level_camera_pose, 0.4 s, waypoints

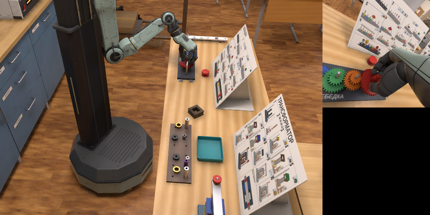R 164 973 1512, 0 100 0, 88 0 -47, 24, tips 19 34 149, 31 77 150, 8 77 150, -14 50 74. Base. Camera 1053, 1 66 75, 100 -2 0
R541743628500600500588500453024t500500500i500500500m500500500r500500500 B500500500

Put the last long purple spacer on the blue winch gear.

R541729620500600500588500453022t500501500r500498505
